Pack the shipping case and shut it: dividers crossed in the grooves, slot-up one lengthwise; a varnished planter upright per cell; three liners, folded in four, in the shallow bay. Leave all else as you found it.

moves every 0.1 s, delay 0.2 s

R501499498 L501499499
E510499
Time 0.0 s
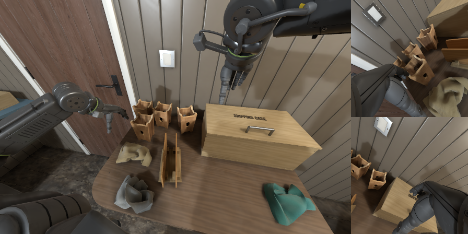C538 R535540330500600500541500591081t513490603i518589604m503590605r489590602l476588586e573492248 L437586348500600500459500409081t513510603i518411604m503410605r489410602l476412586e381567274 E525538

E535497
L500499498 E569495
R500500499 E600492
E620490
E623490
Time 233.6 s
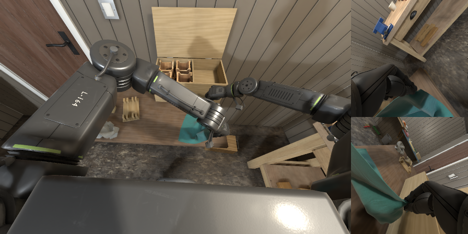C558 R546623357488593536402483514000t512538605i522540605m504542605r491536547l482535542e613561282 L543623305482596520402483497000t512462605i520463604m506458607r492464547l482465543e462547316 E503557

hold
hold
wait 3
R497499499 L498499499
hold
hold
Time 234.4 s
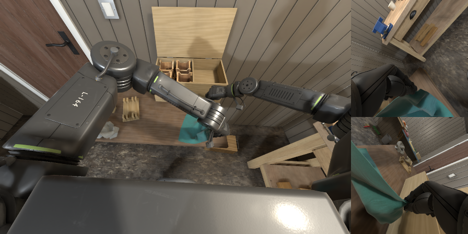C558 R546623357488593536402483514000t512538605i522540605m504542605r491536547l482535542e613560282 L543623305482596520402482497000t512462605i520463604m506458607r492464547l482465543e462547316 E503557

R498499499
hold
hold
R498499499 L498499499500500499500e496505501
R498499499500500499500 L497500499e492512502
R497500500500501498500 L495500500500501498500e488513503
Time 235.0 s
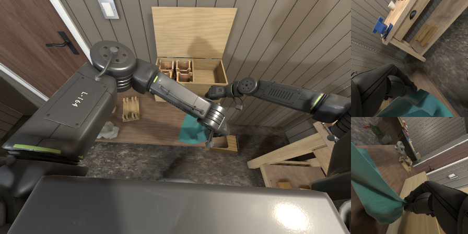C558 R545623357488593536402483513000t512538605i522540605m504542605r491536547l482535542e612560283 L543623305483596520402483497000t512462605i520463604m506458607r492464547l482465543e461548316 E503557

R495500500500501497500 L493501500501501497500e487514502
R494500500500501496500 L491501501501501496500e484512502
R493500500500501495500 L489501501501501495500
R491501500499501494500 L487501501500501494500
R490501500499502493500 L485502501500501493500
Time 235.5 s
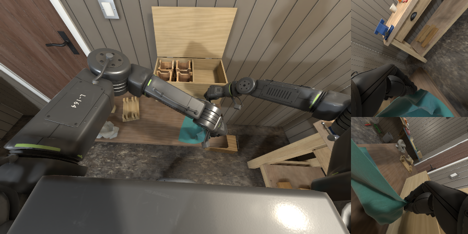C558 R544624357493593535402487515000t512538605i522540605m504542605r491536547l482535542e611558285 L540623306488597521401488498000t512462605i520463604m506458607r492464547l482465543e455553317 E503557

R489502500499502492500 L482503502500502492500
R488502500499502491500 L481503502500502490500
R486503501499502490500 L478504502500502489500
R486503501499502489500 L477504502500502488500
R484504502498503488500 L475505502500503488500
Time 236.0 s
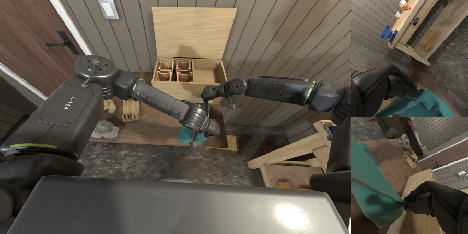C558 R541625358504594534402498517000t512538605i523540605m504542605r491536547l482535542e606551291 L534625307499598521400499500000t512462605i520463604m506458607r492464547l482465543e443558317 E503557

R484505501497503487500e472486522 L474506503500503487500
R483507502497503486500e470490522 L473508504500503486500
R482509502497503485500e466494523 L473510504500503485500
R482510502497504484500 L473511504500503485500
R483512502497504484500 L474514503499503485500
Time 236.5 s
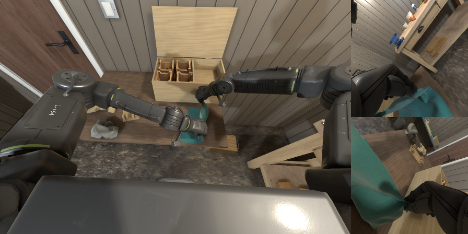C558 R535627359523593530404517521000t512538605i523540605m504542605r491536547l482535542e595545299 L525627309519596520402518504000t512462605i520463604m506458607r492464547l482465543e424566312 E503557

R484513502497503485500e466505518 L475515503499503486500
R486515502497503486500e470513515 L478516503499503486500
R487516501497503488500e472516513 L480516502499503487500
R489517501497503489500 L482517502499503488500
R490516501498503490500 L484517502499503489500
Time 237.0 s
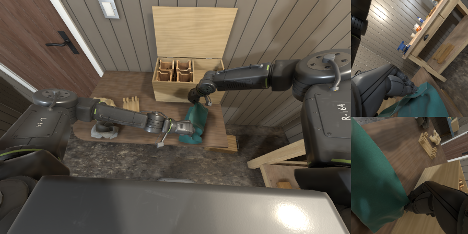C558 R529634360544587523411539524000t512539605i523540605m504542606r491536547l482535542e582547307 L515634310540590517409540508000t512462605i520463604m506458607r492464547l482465543e409574303 E503557

R492516500498502490500 L486517502499503491500
R493517500498502492500 L488518501500503493500
R494518500499503495500 L490519501500503495500
R495519500 L492520501
R496519500500502499500 L493519500500502499500
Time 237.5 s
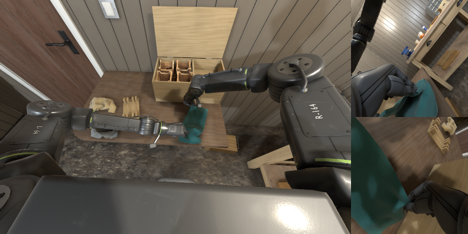C558 R527640360554582519417549526000t512539605i523540605m504542606r491536547l482535542e572552310 L511640311551585515414549511000t512462605i520463604m506458607r492464547l482465543e405579298 E503557

R497517500500502500500 L495517500500502500500
R497514499500502500500 L496514500500502500500
R498510499e497513499 L498511499
R499507499e500512498 L498507499500501500500
Re502511498 L499504499
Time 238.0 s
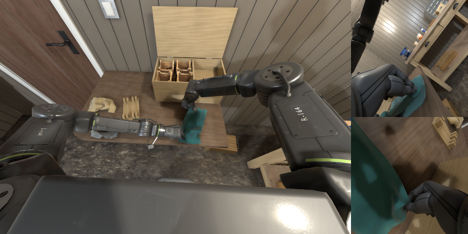C558 R525647361556581517418550528000t512539605i523541605m504543606r491536547l482535542e569558310 L508647312552584513415550513000t512462605i520463604m506458607r492464547l482465543e406581297 E503557

hold
hold
hold
hold
hold
R501499499
